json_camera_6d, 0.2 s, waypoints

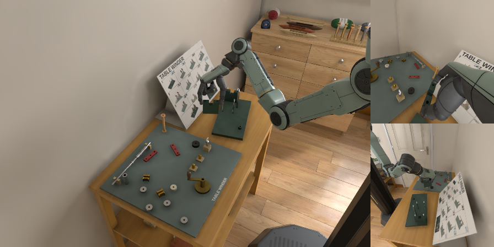R 115 -101 1300, 0 93 36, -100 -1 4, 43, tips 20 13 149, 21 97 150, 8 54 76, -14 52 67. Base. Camera 976, -2 -75 -66
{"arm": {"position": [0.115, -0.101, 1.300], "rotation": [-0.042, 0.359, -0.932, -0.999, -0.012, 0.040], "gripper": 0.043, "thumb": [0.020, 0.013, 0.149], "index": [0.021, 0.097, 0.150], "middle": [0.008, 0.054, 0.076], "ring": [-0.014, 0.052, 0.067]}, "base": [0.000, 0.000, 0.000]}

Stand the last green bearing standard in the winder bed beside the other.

{"arm": {"position": [0.150, -0.138, 1.328], "rotation": [-0.147, 0.357, -0.923, -0.989, -0.079, 0.127], "gripper": 0.028, "thumb": [0.025, 0.057, 0.139], "index": [0.024, 0.056, 0.139], "middle": [0.008, 0.054, 0.076], "ring": [-0.014, 0.052, 0.067]}, "base": [0.000, 0.000, 0.000]}
